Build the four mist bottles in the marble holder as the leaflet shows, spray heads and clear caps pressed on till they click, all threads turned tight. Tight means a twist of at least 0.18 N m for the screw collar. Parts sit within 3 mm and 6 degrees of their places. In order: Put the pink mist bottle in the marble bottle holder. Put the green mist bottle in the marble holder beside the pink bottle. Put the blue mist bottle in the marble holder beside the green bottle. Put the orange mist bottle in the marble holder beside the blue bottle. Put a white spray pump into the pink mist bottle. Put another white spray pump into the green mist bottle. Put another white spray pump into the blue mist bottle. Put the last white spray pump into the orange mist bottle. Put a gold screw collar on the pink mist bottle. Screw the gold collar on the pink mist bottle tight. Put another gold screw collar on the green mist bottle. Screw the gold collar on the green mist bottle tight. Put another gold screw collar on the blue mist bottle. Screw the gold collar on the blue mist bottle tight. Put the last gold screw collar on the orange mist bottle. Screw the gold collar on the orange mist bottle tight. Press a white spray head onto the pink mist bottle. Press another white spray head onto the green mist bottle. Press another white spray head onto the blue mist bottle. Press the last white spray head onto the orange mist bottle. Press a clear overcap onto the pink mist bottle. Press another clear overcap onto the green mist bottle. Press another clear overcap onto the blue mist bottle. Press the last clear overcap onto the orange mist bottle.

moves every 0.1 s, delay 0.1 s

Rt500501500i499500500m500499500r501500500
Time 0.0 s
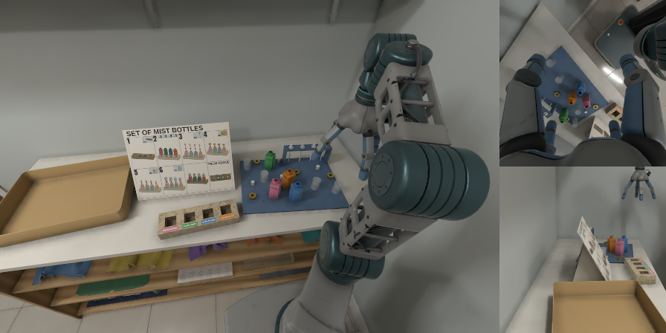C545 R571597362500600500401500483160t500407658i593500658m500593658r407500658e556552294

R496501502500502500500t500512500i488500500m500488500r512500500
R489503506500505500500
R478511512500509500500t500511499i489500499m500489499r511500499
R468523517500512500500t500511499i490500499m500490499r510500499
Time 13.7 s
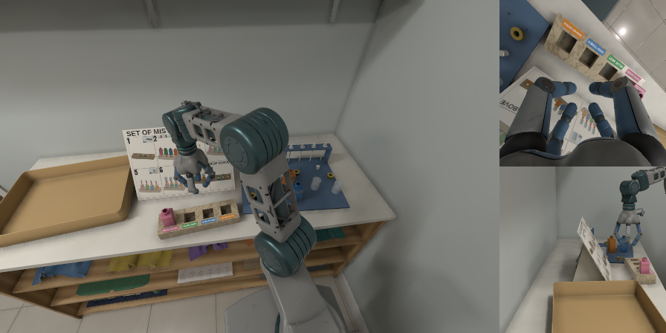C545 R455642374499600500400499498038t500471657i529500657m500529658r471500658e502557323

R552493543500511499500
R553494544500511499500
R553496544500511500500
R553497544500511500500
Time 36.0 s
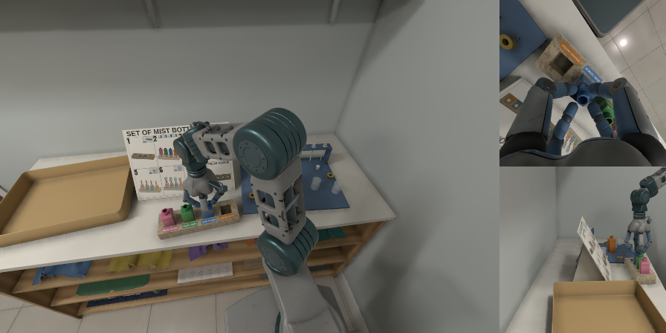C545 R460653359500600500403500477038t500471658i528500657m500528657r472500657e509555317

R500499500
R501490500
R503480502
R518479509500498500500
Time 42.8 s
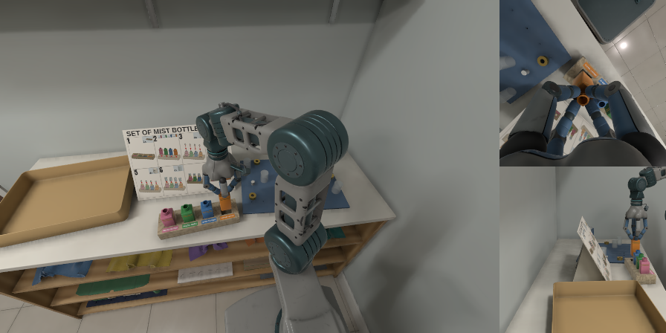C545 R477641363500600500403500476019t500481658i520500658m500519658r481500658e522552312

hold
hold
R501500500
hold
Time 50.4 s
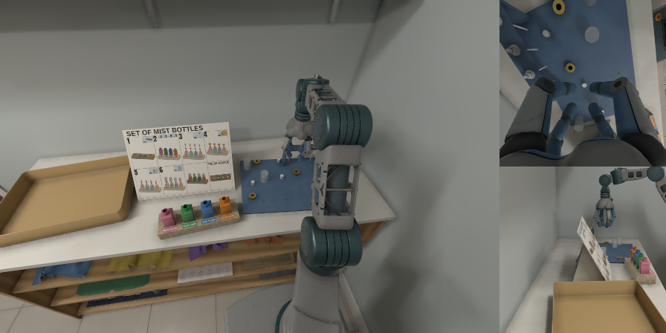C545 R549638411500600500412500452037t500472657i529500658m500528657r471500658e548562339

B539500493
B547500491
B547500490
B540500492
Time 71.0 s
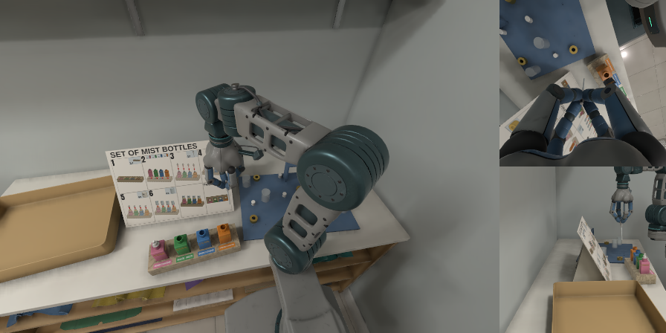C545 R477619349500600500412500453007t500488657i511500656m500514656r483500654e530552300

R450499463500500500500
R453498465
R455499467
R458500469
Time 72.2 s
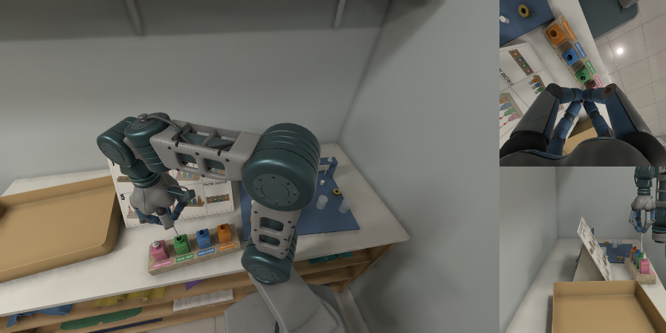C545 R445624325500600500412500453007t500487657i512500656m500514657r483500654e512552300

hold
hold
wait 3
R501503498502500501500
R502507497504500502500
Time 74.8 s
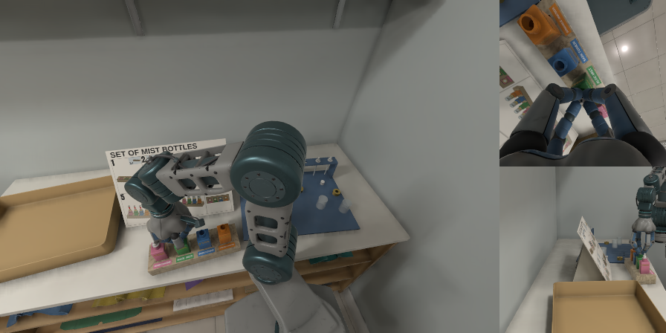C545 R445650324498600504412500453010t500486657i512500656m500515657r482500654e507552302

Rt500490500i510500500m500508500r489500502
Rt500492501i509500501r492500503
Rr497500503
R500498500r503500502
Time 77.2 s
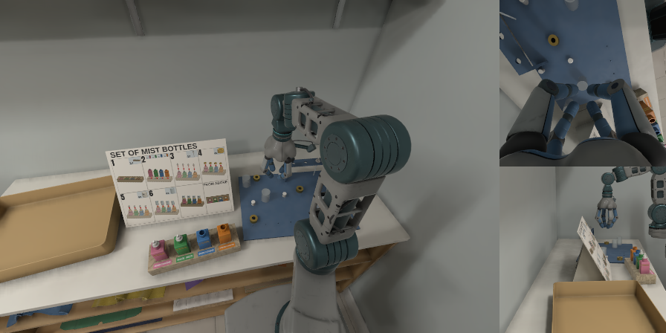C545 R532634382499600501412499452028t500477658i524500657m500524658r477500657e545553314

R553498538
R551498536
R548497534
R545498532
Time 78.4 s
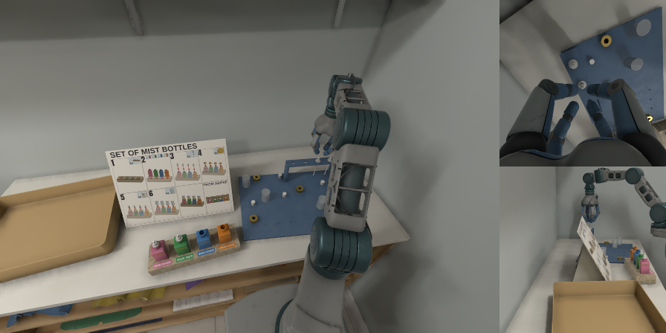C545 R577637413500600500412500453028t500477658i524500657m500524658r477500657e561567343

R499502500
hold
hold
R500500500
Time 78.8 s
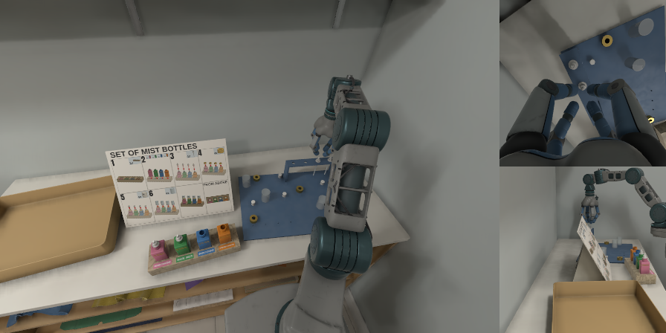C545 R577638413500600500412500453028t500477658i524500657m500524658r477500657e561566343

hold
hold
R500509500
R500518500
R500522500
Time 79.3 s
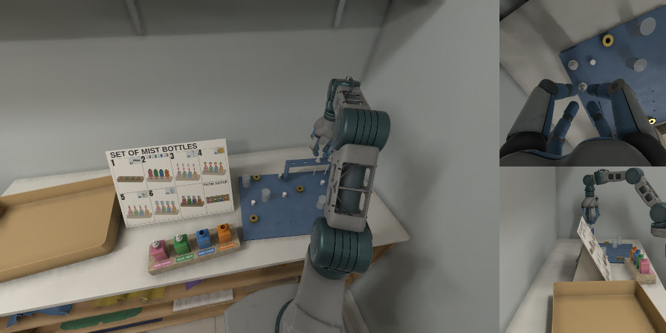C545 R577641413500600500412500453028t500477658i524500657m500524658r477500657e561567343

R501521500
R500518500
R500513500
R500507499
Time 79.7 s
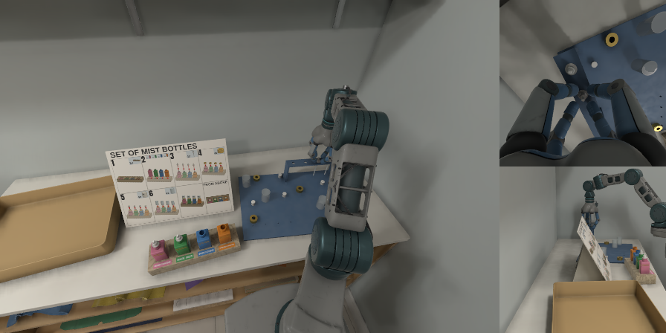C545 R577649413500600500412500453028t500477658i524500657m500523658r477500657e562568344

hold
R500502500
hold
Rt500505500i496500500m500495500r505500500
hold
Rt500506500i496500500m500494500
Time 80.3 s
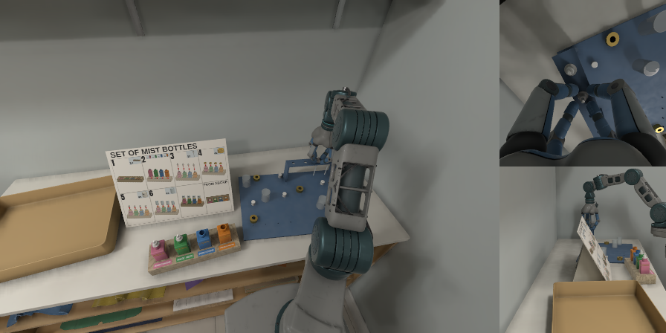C545 R577649413500600500412500453026t500477658i523500657m500523658r477500657e562568344

Rt500506500i496500500m500495500r505500500
Rt500505500i496500500m500495500r505500500
Rt500506500i496500500m500495500r505500500
Rt500506500i496500500m500495500r505500500
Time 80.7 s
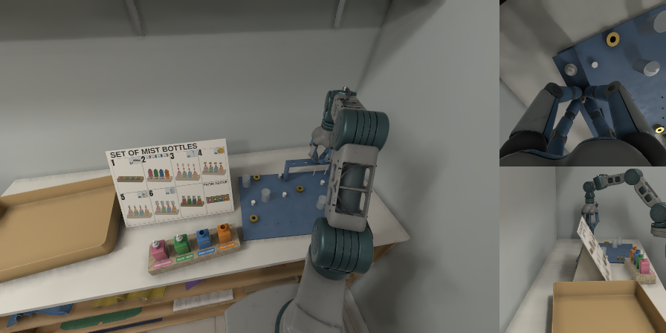C545 R577649413500600500412500453011t500485658i517500657m500516658r484500657e562568344

Rt500500499i496500500m500499499r505500500
Ri495500500r500500499
Rt500506497i497500498m500493497r505500497
Rt500510497i492500495m500488495r510500495
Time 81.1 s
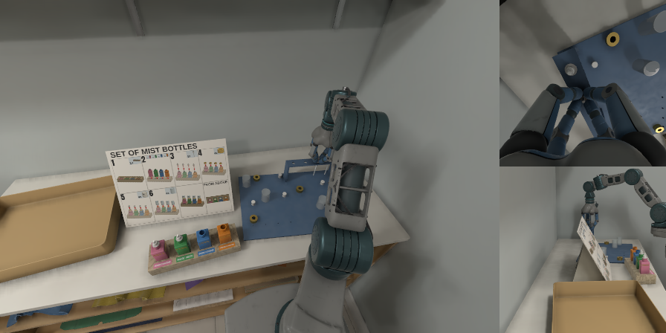C545 R577649413500600500412500453011t500486657i514500658m500516658r486500658e562568344

Rt500513495i487500492m500483492r516500492
R500500500t500512494i486500492m500482491r516500491
R500490500
R500477500r515500492
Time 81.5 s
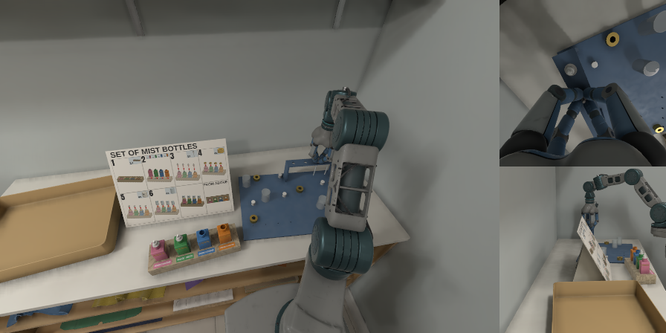C545 R577649413500600500412500453007t500488658i514500657m500515658r487500657e562568344

R500462500
R500455500
R500459500
R499468499
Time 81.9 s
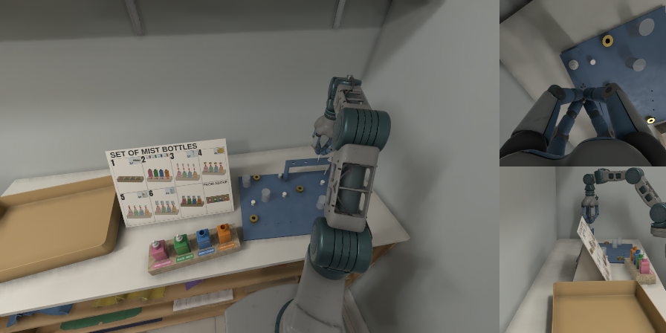C545 R577633413500600500412501453007t500488658i514500657m500515658r487500657e561566342

R497473498
R492477495
R477486484
R461494471
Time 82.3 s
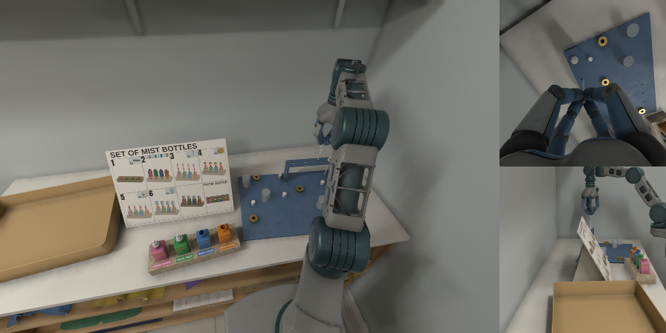C545 R575622411500600500412500453007t500488658i514500657m500515658r487500657e558563339

R450497462
R447498460
R446499460
R446498460
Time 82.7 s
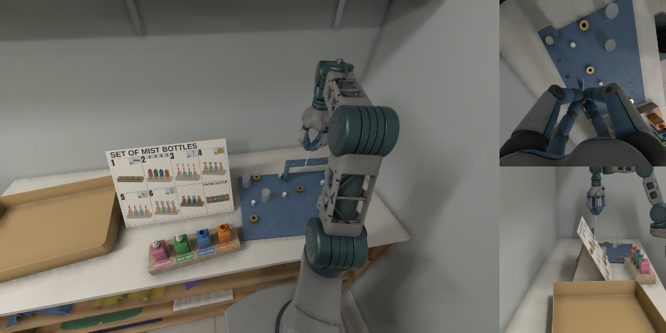C545 R554621396501600501412501453007t500488658i514500657m500515658r487500657e549554321

R446498460
R446498460
R446498460
R445498460
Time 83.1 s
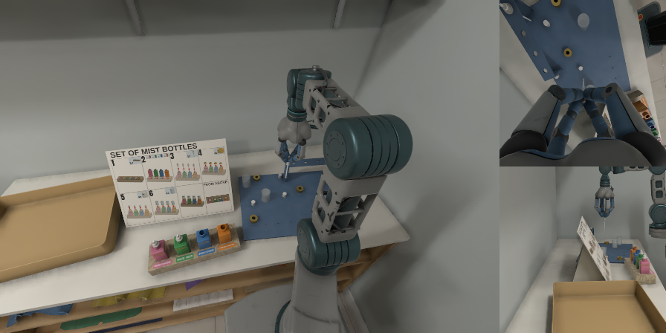C545 R531620379501600501412501453007t500488658i514500657m500515658r487500657e543552306

R445498460
R445498461
R446498460
R446498460
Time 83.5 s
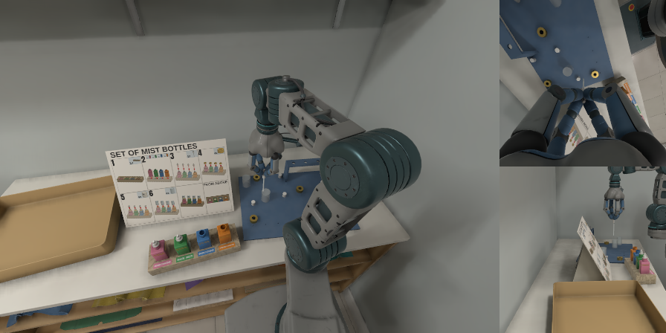C545 R507620363501600501412501453007t500488658i514500657m500515658r487500657e540553297

R446498461
R447498462
R451499464
R454499466
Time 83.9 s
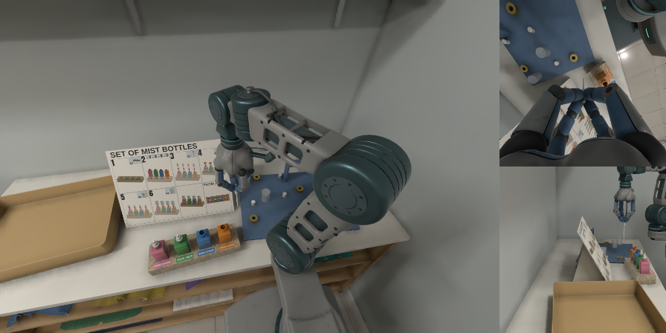C545 R485619346500600501412501453007t500488658i514500657m500515658r487500657e536554296

R455498468
R457499470
R466504475500500500500
R476508482
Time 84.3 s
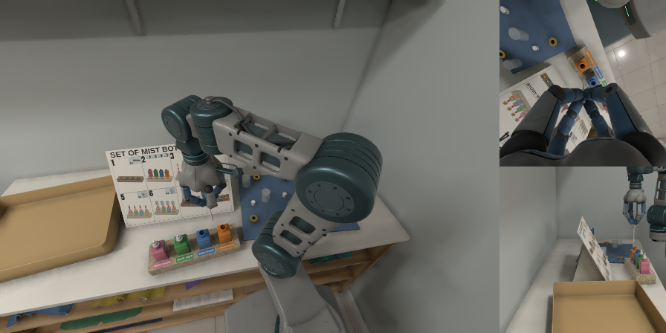C545 R467619333501600500412501453007t500488658i514500657m500515658r487500657e528553297

R487510490
R495510496
R499508499
R500504501
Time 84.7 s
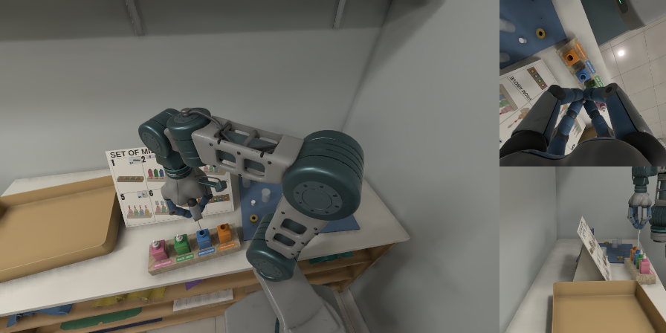C545 R462623329501600500412501453007t500488658i514500657m500515658r487500657e526553297

R500502501
Rt500511495i486501492r515501492
hold
hold
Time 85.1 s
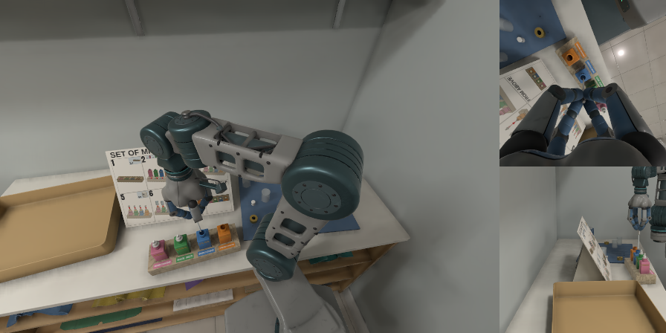C545 R461624330500600500412501453007t500488658i514500657m500515658r487500657e525553297

hold
hold
hold
R501504500501500500500
R501509500501500499500
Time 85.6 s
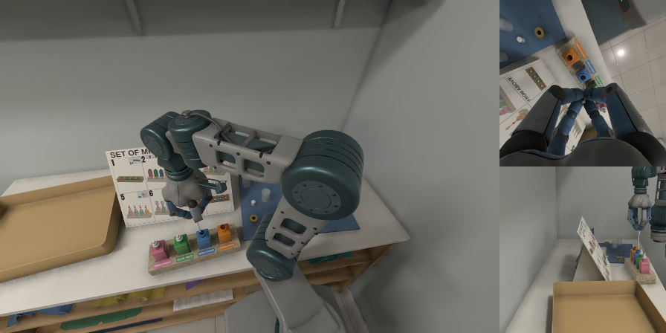C545 R462624330501600501412501453007t500488658i514500657m500515658r487500657e526553297

R501513500501500499500
R500518500
R500527500t500511494i486501492r515501492
R500535500i486501492r515501492
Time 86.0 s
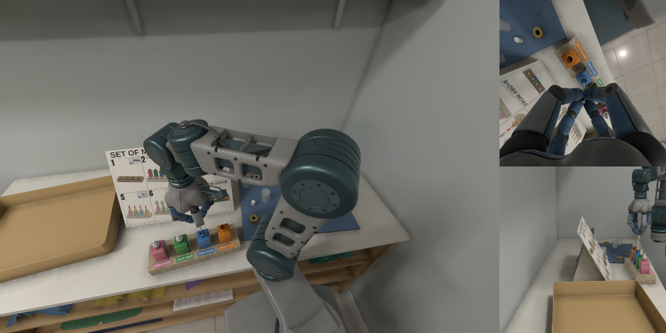C545 R462633330502600501412502453007t500488658i514500657m500515658r487500657e524553298

R500536500i486501492r515501492
R500530500i486501492r515501492
R501521500i486501492r515501492
R501514500i486501492r515501492
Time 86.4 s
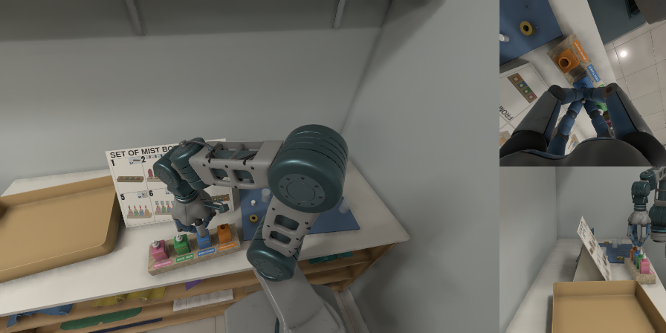C545 R462646330502600501412502453007t500489658i514500657m500515658r487500657e520552300

R501511500i486501492r515501492
R500509500i486502492r515502491
R500505500i486502492r515502491
R500502500i486502492r515502492
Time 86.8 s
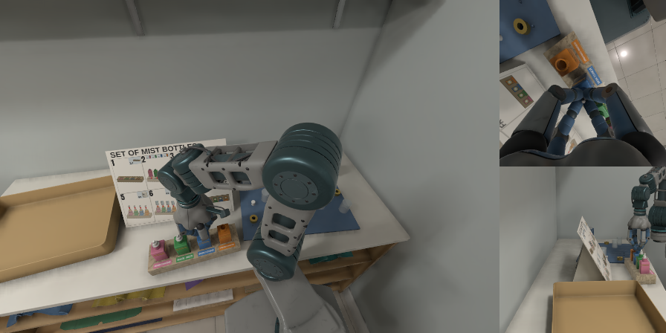C545 R462649330501600501412502453007t500489658i514500657m500515658r487500657e519552301

Ri486502492r515502492
Ri486502492r515502492
R500500500i486502492r515502492
Ri486502492m500482490r515502492
Ri486502492r515502492
Ri486502492r515502492
R500500500i486502492r515502492
Ri486502492r515502492
Ri486502492r515502492
Ri486502492r515502492
Rt500510495i487502493m500483491r514502493
Rt500505498i494501497m500492496r507501497
Rt500499500i501500500m500501500r499500500
Rt500498500i502500500m500502500r498500500
Rt500496500i504500500m500504500r496500500
Rt500488499i511500500m500510499r490500499
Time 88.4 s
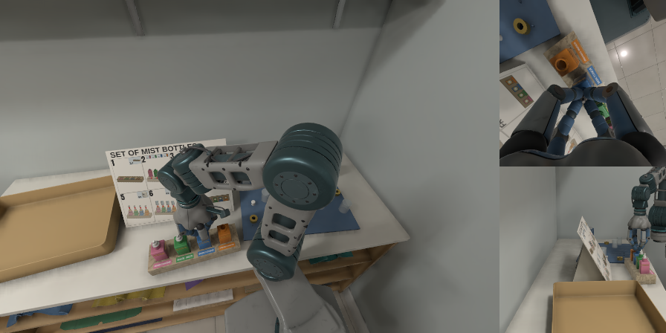C545 R462649330501600502412502453011t500486658i516500657m500517658r485500658e519552301

Ri510500500m500509499
Rt500494499i504500500m500504499r494500500
Rt500499500
R500493500m500499500
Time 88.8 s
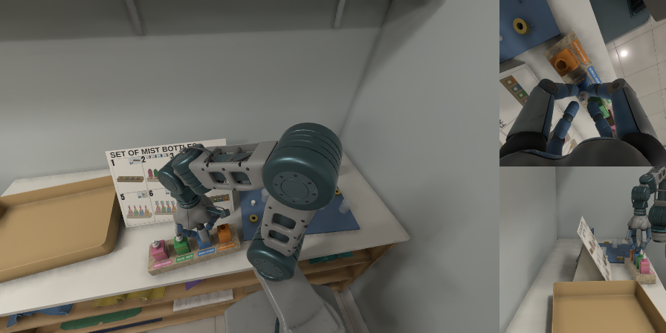C545 R462649330501600502412502453030t500476657i524500657m500525657r476500657e519552301

R500481501
R510475507
R525475517
R538482525
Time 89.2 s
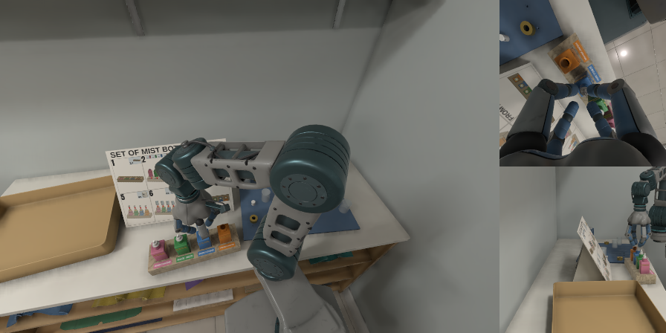C545 R465641332501600502412502453029t500476658i523500657m500524657r476500657e526553299

R544491529
R548497532
R551498535500500500500
R555497537
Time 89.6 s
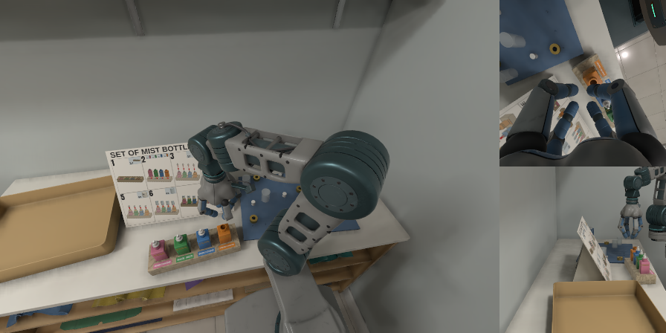C545 R484637344501600501412501453029t500476658i523500657m500524657r476500657e536553297

R556497538
R556497538
R557497538500500500500
R557497538
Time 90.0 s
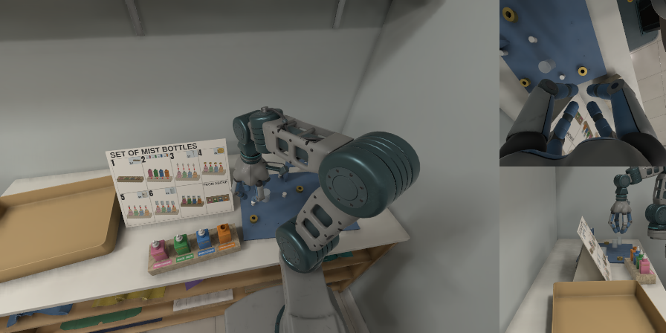C545 R508636360500600501412501453029t500476658i523500657m500524657r476500657e542552299

R557497538
R556497539
R557497539
R557498539
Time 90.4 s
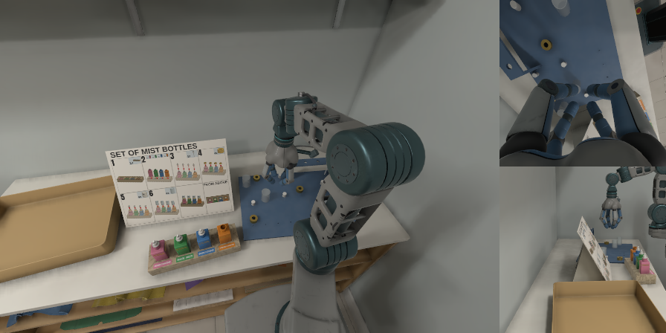C545 R533635376500600500412500452029t500476658i523500657m500524657r476500657e546552309

R556498539500501500500
R556497539
R556497539
R553498537
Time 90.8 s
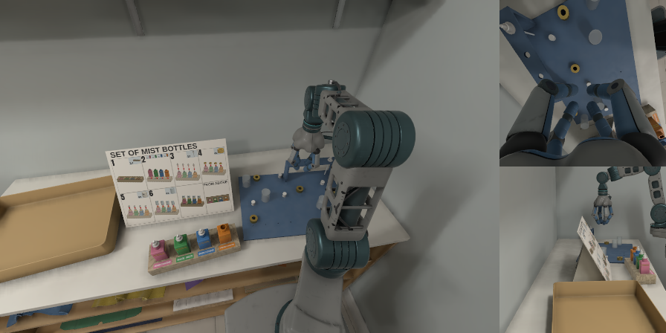C545 R554634390499600499412499453029t500476658i523500657m500524657r476500657e552554320

R549498535
R546498533
R544498532
R538501528
